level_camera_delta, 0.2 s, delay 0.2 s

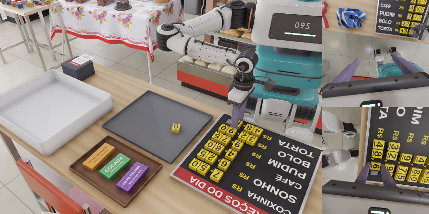R 258 693 781, 1 100 0, -59 0 -80, 41. L 576 414 748, 0 100 0, -93 0 36, 128. Base. Camera 1573, -3 61 79, 100 5 0

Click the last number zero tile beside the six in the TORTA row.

R500488500500500500500 L500500500 B500500500
